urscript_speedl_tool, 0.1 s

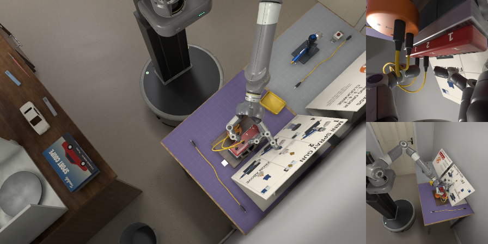R 134 1270 319, -19 51 -84, 98 0 -22, 26, tips 0 -26 158, 30 123 158, 0 23 160, -30 125 157. Base. Camera 1388, -9 95 31, 100 9 0

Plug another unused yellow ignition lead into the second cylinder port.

speedl(in_tool([0.008, 0.002, -0.162, -0.17, 0.17, -0.16]), a=5)
rq_move(212)
set_thumb([0.000, 0.000, 0.000])
set_index([0.000, 0.000, 0.000])
set_middle([0.000, 0.000, 0.000])
set_ring([0.000, 0.000, 0.000])
set_base([0.000, 0.000, 0.00])
